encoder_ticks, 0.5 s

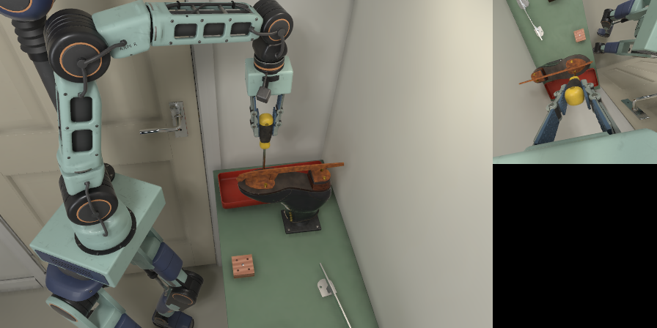R joints -47 8 -4 94 0 78 107, 341 301 1196, 0 0 -100, -90 -44 0, 32. Torso joints 387. Base. Camera 542 -382 1891, -22 61 -76, 94 34 0
1510,2139,2008,3115,2052,2940,3270,32,387,0,0,2048

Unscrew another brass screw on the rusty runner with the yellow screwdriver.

1518,2142,2017,3119,2050,2934,3210,0,387,0,0,2048
